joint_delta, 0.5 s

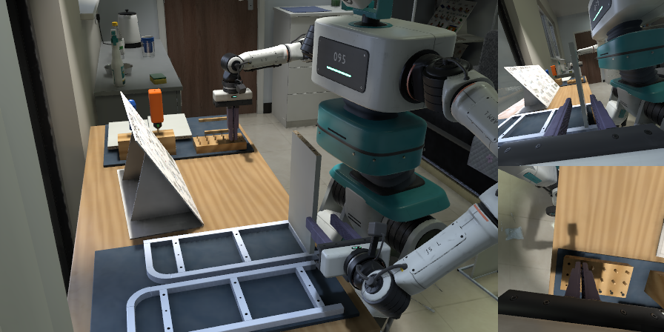R joints 115 123 -124 122 -108 87 -77, 212 -513 59, 0 0 -100, 98 -18 0, 4. L joints 73 73 -120 93 -2 75 42, 302 205 136, -16 -98 -8, -99 16 -2, 45. Torso joints 353. Base. Camera 797 914 675, -37 -82 -43, -91 41 0

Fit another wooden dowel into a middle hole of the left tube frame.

R518495557530535571521496 L499499500499501500499500 B500500500
